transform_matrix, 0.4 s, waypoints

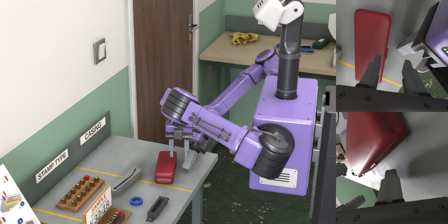R 395 -157 20, 25 68 -69, -24 -65 -72, 0. L 419 -135 85, 1 0 -100, -99 -16 -1, 42. Base. Camera -28 1593 1074, 25 -87 -42, -96 -27 -1
right matrix: 0.937 -0.239 0.254 0.395 -0.349 -0.649 0.677 -0.157 0.003 -0.723 -0.691 0.020; gripper: 0.000
left matrix: 0.163 -0.987 0.005 0.419 -0.987 -0.163 0.001 -0.135 0.000 -0.006 -1.000 0.085; gripper: 0.042
base: 0.000 0.000 0.000

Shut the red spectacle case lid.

right matrix: 0.937 -0.245 0.248 0.394 -0.349 -0.656 0.670 -0.160 -0.001 -0.714 -0.700 0.026
left matrix: 0.163 -0.987 0.005 0.418 -0.987 -0.163 -0.007 -0.135 0.008 -0.004 -1.000 0.093
